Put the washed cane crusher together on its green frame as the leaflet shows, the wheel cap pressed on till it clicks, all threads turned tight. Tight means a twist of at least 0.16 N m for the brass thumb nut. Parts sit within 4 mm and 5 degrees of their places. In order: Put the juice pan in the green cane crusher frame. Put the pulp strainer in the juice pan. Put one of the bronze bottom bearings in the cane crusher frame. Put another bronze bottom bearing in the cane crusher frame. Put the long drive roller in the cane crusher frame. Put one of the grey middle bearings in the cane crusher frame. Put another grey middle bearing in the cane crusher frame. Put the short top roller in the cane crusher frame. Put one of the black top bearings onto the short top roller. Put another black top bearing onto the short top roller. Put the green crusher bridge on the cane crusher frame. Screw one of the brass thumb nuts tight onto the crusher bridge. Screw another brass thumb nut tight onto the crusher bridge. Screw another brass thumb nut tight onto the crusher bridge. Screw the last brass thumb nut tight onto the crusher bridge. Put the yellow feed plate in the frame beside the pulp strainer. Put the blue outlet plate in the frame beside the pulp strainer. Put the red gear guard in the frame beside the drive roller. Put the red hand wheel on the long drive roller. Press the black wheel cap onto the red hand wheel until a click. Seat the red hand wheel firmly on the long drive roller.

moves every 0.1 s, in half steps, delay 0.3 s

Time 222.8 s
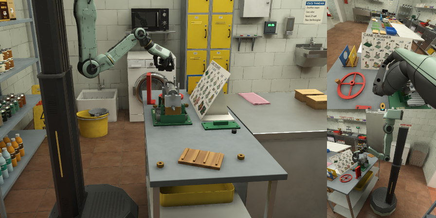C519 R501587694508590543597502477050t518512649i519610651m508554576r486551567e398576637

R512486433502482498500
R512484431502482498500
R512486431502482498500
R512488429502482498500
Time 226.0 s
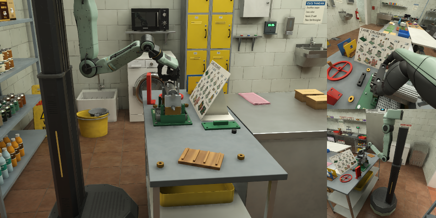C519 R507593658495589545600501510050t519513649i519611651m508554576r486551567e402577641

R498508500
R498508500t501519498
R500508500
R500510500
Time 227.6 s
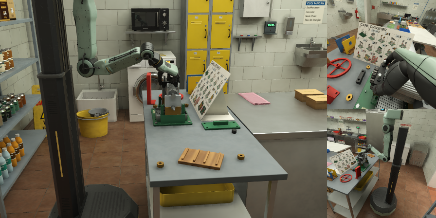C519 R507602658495589545600501510050t519513649i519611651m508554576r486551567e399577642

Rt500499500i500501500
R498494498
R499486492
R502474486t500499500i500500501
R503454478t500497500i500502500
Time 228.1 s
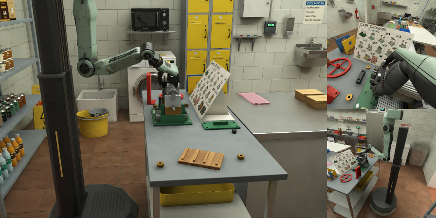C519 R507602657495589545600501510053t519511649i519613651m508554576r486551567e399577642

R504436470t500491500i500507499m500499503r500499503
R506418471495496503500t500486500i500509498m500500507r500499506
R511410481489494505500t501483500i501507498m500498509r500499506
R522436519483492506500t501486499i501505498m500500507r500499507
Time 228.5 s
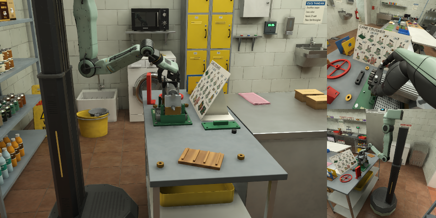C519 R507596655495589545600500509055t519510649i519614651m508554576r486551567e402577641

R530470559479490509500m500500506r500499506
R531502579477488509500r500499505
R527532583475488507500t500499500
R517558579475488505500m500500501r500499501
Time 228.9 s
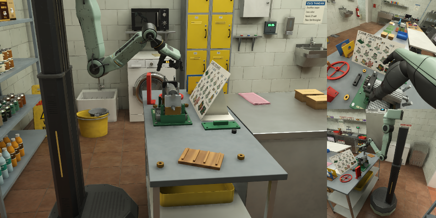C519 R510579654491593536599504513079t520490648i520623649m508552586r486550576e419576638

R508576570478490499500
R504590559482492495500
R499598550491494493500
R496600546497498490500
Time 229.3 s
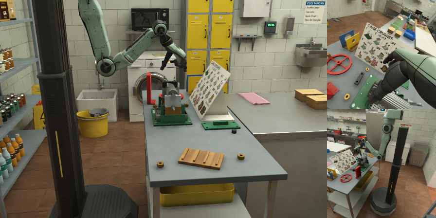C519 R515588670483597517597513520081t520488648i520625648m508552589r486548580e423575643

R494602540504500486500i500500501
R493598533510502487500i500499501
R492588525512504490500
R493574519509504491500
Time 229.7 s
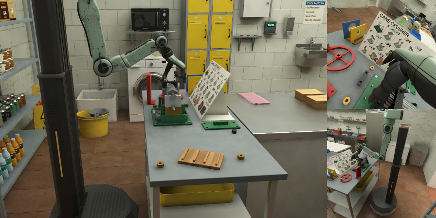C519 R515607680486599509597511523081t520488648i520625648m508552589r486548580e416576643

R494558511507502493500
R497544506505502495500
R499530504
R498518502
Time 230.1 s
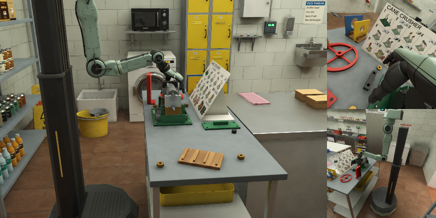C519 R514627687494599516598503522081t520488648i520624649m508552589r486548580e407577641

R498508500
hold
hold
R499518506t500504501i500499500
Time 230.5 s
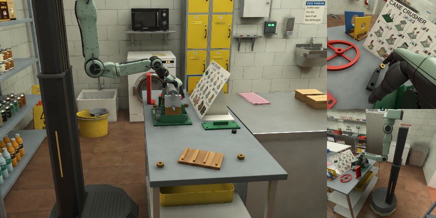C519 R514632688496598517598501521081t520488648i520624649m508552589r486548580e406577640

R500534512502500498500t500507501i500496501
R501540510t500507501i500496501
R501540504t499505500i499494501
R500530500t499503499i499494500
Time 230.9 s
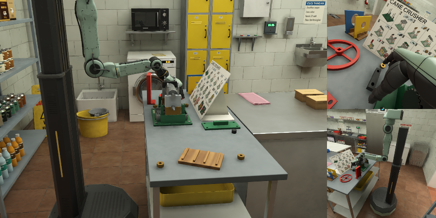C519 R514635689496598517598501521078t520491648i520622649m508552589r486548580e407577641

R500518500t500503500
Rt500504500i500497500
Rt500505500i500495500
hold
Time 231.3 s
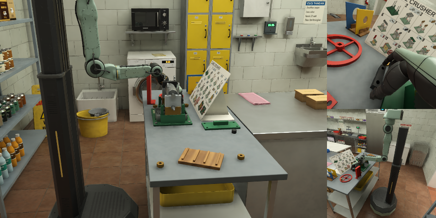C519 R514642690496598517598500521067t519497649i519615650m508552589r486548580e407577641

Rt500504500i500496500
Rt500505500i500496500
Ri500496500
Rt500504500i500496500
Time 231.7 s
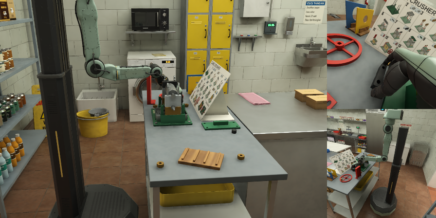C519 R514643690496598518598500521058t519503649i519609650m508552589r486548580e407577641

hold
Rt500511500i501490500m500500497r500501498
Rt501519500i502482500m500500496r500500496
R500498500t501521499i502480499
R500484500t501523499i502478499m500500496r500500497
R500466500m500500496r500500497
R502444498502500498500m500500496r500500497
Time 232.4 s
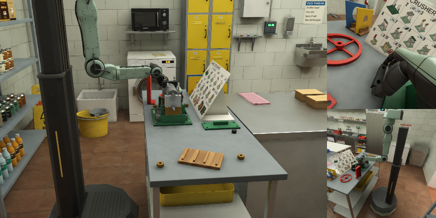C519 R514643690496598518598500521052t520507649i520605650m508552586r486549577e407577641

R501424494503502494500m500500496r500501497
R504408488503502490500m500500496r500501497
R506398483504502488500
R513396478506502489500m500501497r500501497
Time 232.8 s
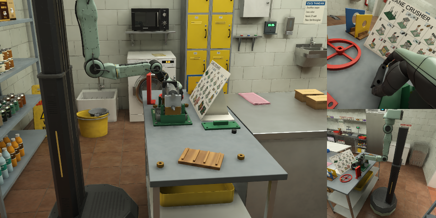C519 R514632690499598519598498520052t519508649i520605650m508553581r486549572e405577640

R516398472504502486500
R519400464502502486500
R520402460502502486500t502522499m500501499r500502498
R522404459502502488500
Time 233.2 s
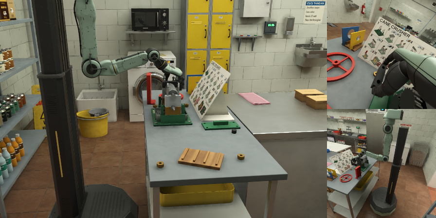C519 R517610685508597522597487518052t519508649i520605650m508553577r486550569e403577639

R523406455499502490500
R523408451499504492500
R522410445497504493500
R519414438
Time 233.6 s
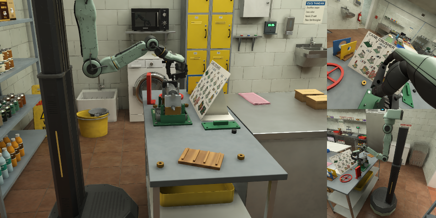C519 R521592677517596523596479517053t519508649i520605650m508554576r486552567e404577640

R516418432496504501500
R511428425495504505500
R504438416497504508500
R493456406496504512500
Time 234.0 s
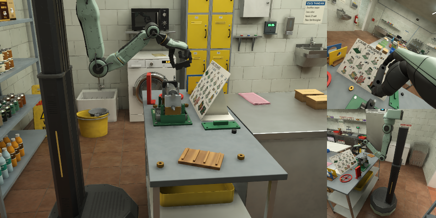C519 R526571662521596520596476515053t519507649i520605650m508554576r486552567e417576641

R482474402496502514500
R469496403498502514500
R461514406500504516500
R458536413499504518500
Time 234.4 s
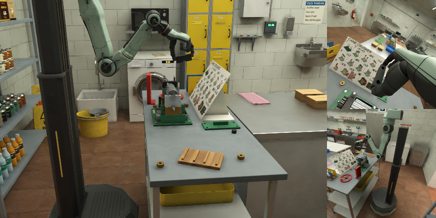C519 R525562643515597518598483513053t519507649i520604650m508554576r486552567e429574636

R461550422500502516500
R470560441500502514500
R479560461501502510500
R487552480499500508500t503523498i501479499
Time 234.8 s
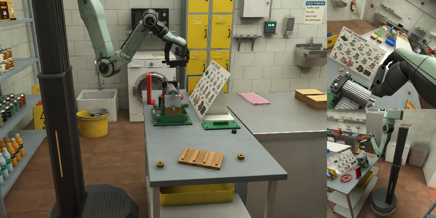C519 R517568625505598518599493511053t519507649i520604650m508554576r486552567e428574631

R493542491499500504500
R497530495
R498516498
R498506500
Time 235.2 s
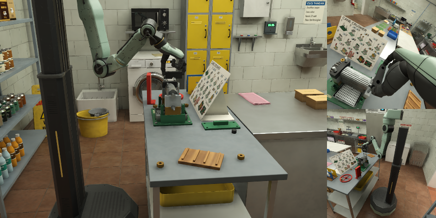C519 R512580618499598519599499510053t520508649i519605650m508554576r486552567e423575631

hold
hold
Rt500522499
hold
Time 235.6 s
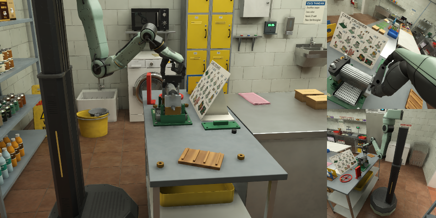C519 R512584617499598519599500510053t521508649i519605650m508554576r486552567e420576633

R500496502502498498500
R498496502504496499500
R498502500504498499500
R500506500
R500510500
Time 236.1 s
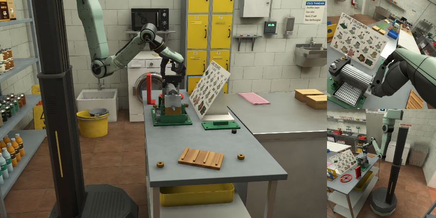C519 R512584618499598520599499511053t520508649i519605650m508554576r486552567e420576633

R500510500
R498508500
R498508500
R500508500
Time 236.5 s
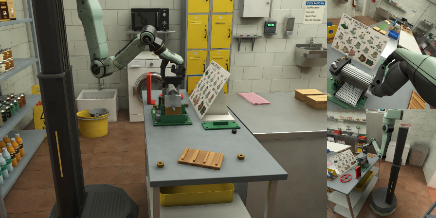C519 R512586618499598521599498512053t520508649i519605650m508554576r486552567e418576633

R500508500
R500508500
R498508500
R498508500
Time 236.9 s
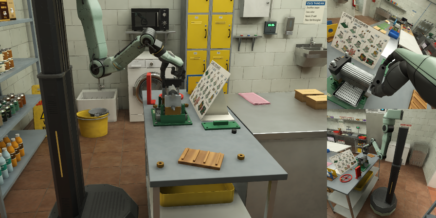C519 R512588618499598521599498512053t520508649i519605650m508554576r486552567e418576634

R498508500
R500508500
R500508500
R500508500
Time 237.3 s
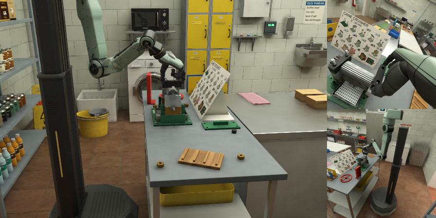C519 R512591618499598521599498512053t520508649i519605650m508554576r486552567e416576634

R500508500
R500508500
R498508500
R498508500
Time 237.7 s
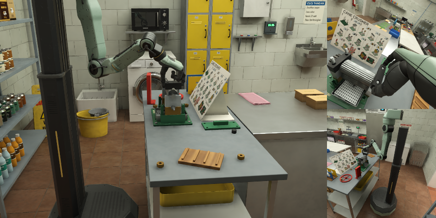C519 R512593618499598521599498512053t520508649i519605650m508554576r486552567e415576635

R500508500
R500508500
R498508500
R498508500
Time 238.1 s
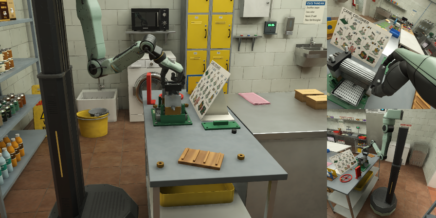C519 R512596618499598521599498511053t520508649i519605650m508554576r486552567e414576636

R500508500
R500508500
R500510500
R500508500
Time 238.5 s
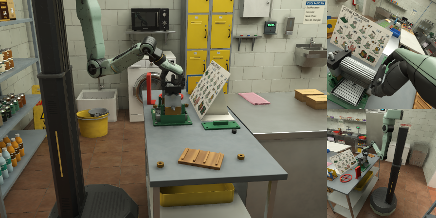C519 R512598618499598521599498512053t520508649i519605650m508554576r486552567e413576636

R500508500t500522498
R498506500
hold
hold
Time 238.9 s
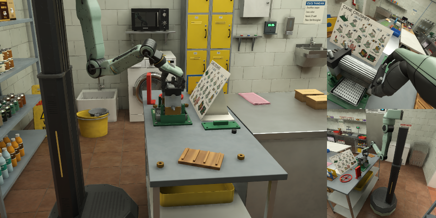C519 R512601618499598521599498511053t520508649i519605650m508554576r486552567e412577637

R500496498t500518500i502482500
R500498498t500507500i501493500
R500496498t500499500i500501500
R500494498
R500486498
R499478496t500499500i500501500
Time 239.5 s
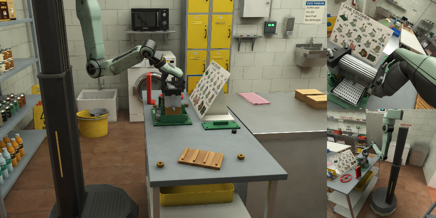C519 R512601618499598521599498511054t520507649i519606650m508554576r486552567e412577637

R499462492t500498500i500502500
R502450488t500493500i500506500m500499503r500499503
R501454490t500492500i500509500m500499507r500497507
R501462492t500492500m500500507r500497508
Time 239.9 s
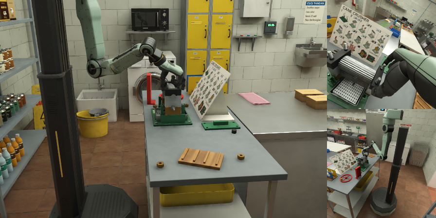C519 R512598617500598521599498511057t519505649i519607650m508554576r486552567e413576636

R501474496t500496500m500500507r500498508
R500484498m500499506
Rm500499505r500500503
Rm500499503r500500502
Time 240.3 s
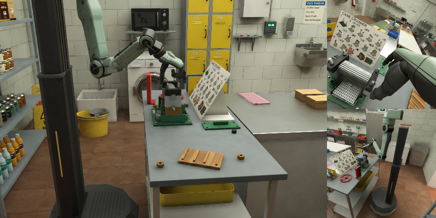C519 R512588615500598521599498511071t519495649i519617650m508554584r486549576e419576633

Rm500500502
hold
hold
Rt500499500i502501500m500500505
Rt500497500i505504500m499502524
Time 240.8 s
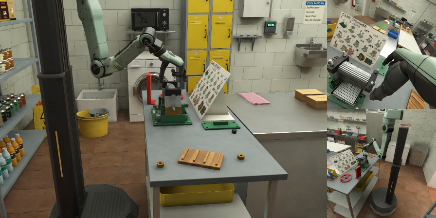C519 R512587615499598521599498511070t519495649i519617650m508552589r486549580e419576632

Rt500494500i508507500m498526549
Rt500493499i508506499m499564551
Ri506504500m501561532
Rm502544509
Rm502519500
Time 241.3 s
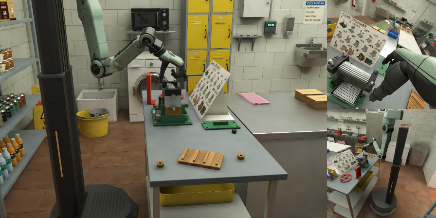C519 R512587615499598521599498511085t519490648i526623650m506566631r486549580e419576632

hold
hold
Rm500501500
hold
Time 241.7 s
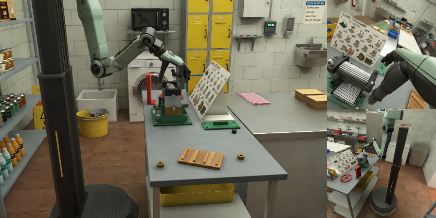C519 R512587615499598521599498512115t519487647i530625649m508623650r486549580e419576632

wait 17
R502484500500496500500t500506501i500495501m500498500
R506472499498494500500t500509501i500492501m500495500
R519470495496488497500t500511501i500490501m500491500
R533476493495480495500t500511500i500490500m500490500
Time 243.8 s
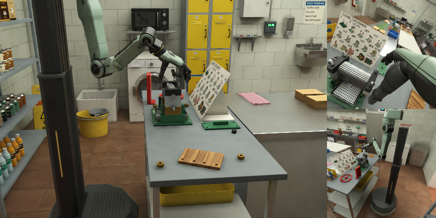C519 R512586615499598521599498513115t519489648i530623649m508626650r486549580e420575632

R544482492493472495500t500511500i500490500m500489500
R549486493491468493500t500511500i501490500m500490500
R549488493491468493500t500510500i501490500m500490500
R546490492491468493500t500511500i500489500m500490500
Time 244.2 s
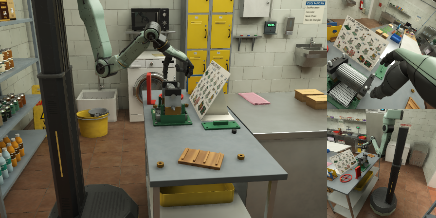C519 R518580613499599517596496527089t520503649i530609650m508613650r486549580e429573627

R542492492489468490500t500510500i500489500m500489500
R542492492489468490500t500510500i500489500m500489500
R541494494491468491500t500509500i500494500m500489500
R541496494491468491500t500507500i500495500m500489500
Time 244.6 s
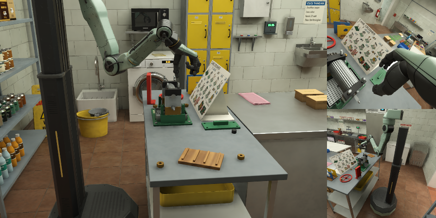C519 R529578611502600509586494551062t519517649i531596650m508600650r486549580e440569621

R542500492489468492500t500502500i500496500m500495500
R544502492489468492500t500498500i500499500m500499500
R541508494491468491500t500504499i500496499m500498499r500500499
R535516497491470491500t500501500i500499500m500498500r501500500
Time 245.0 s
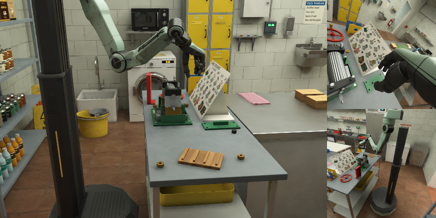C519 R538578609506600502570494571043t519525649i531587650m508587650r486549580e450564617

R512524502491474493500t500502500i500498500
R487528506491476493500t501508499i499496499m500496499r500500498
R475524509493482495500t500501500i500501500m499500500r499500500
R473516508494486497500t500498500i500502500m500501500
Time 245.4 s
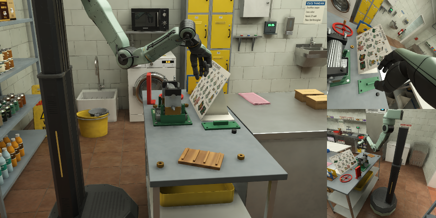C519 R546580608512599498554495584040t519526648i531585650m508586650r487549579e456560615

R479512505498490498500
R490510503498494498500
R496506501
hold
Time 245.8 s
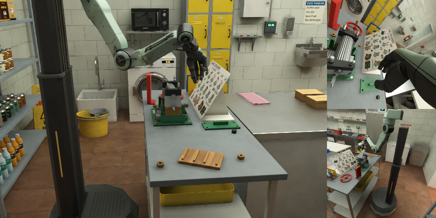C519 R541585610516599495542498591039t520528648i531586650m508585650r486549579e453562617

hold
R498502500
R500512500e500512500
R500524500e500524498
R500534500e500536500
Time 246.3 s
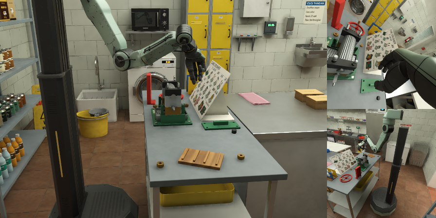C519 R540586610516599495540498591040t520526648i531586650m508586650r486549579e452563618

R500544500e500540500
R500552500e498542502
R500546500e498540500
R500538500e500540500
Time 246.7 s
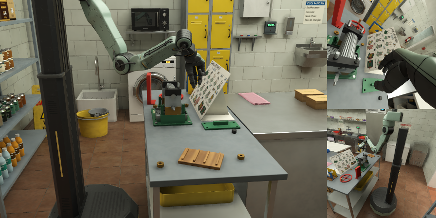C519 R540594610516599495540498591040t520526648i531586650m508586650r486549579e452570618

R500536500e500540498
R500540500e500540500
R500542500e500540500
R500542500e500540500
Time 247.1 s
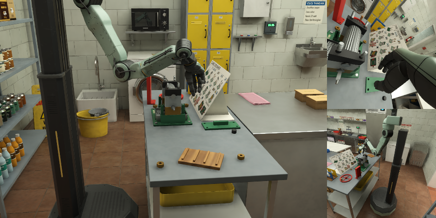C519 R540603610516599495540498591040t520526648i531586650m508586650r486549579e452579618

R500536500e502540498
R500538500e502542498
R500542500e500542500
R500542500e500540500
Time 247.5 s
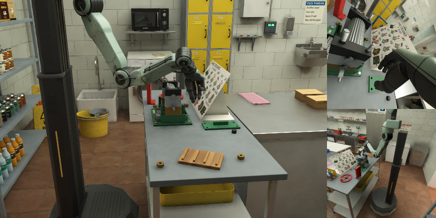C519 R540612610516599495540498591040t520526648i531586650m508586650r486549579e451588618

R500540500e500540500
R500540500e500540500
R500536500e502540500
R500526500e504536499
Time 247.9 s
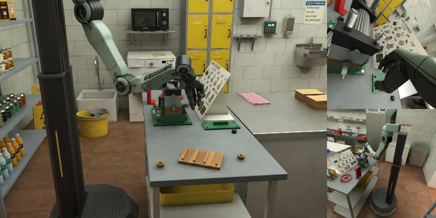C519 R540620610516599495540498591040t520526648i531586650m508586650r486549579e451595618

R500512500e504522499
hold
hold
hold
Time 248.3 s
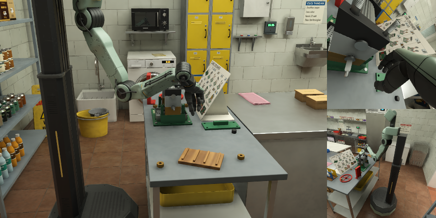C519 R540627610516599495541498591040t520526648i531586650m508586650r486549579e452603618

hold
R500500500
R500486500
R504470499500498500500
R519458495503490496500
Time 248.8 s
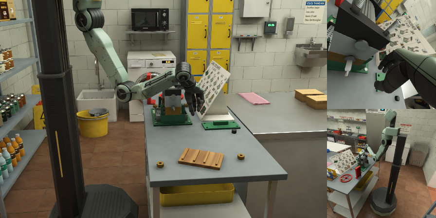C519 R540627610516599495541498591040t520526648i531586650m508586650r486549579e452604618

R540452491503482492500
R559458486503474490500
R575468484504470488500
R581482485500470486500
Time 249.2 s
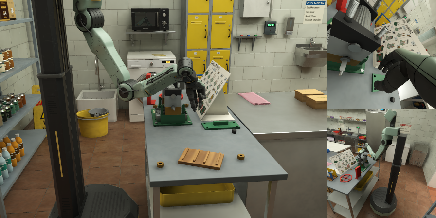C519 R543620609519598497536496593040t520526648i531586650m508586650r486549579e455602616

R580498491496470483500
R574522504494470483500
R570540518492472483500
R559550525490476484500
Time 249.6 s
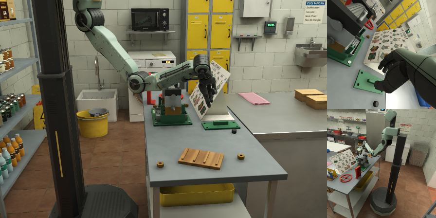C519 R559614606527596503513493599040t520526648i531586650m508586650r486549579e470589609

R545550523492482489500
R526548516495490493500
R511542506
R504530503
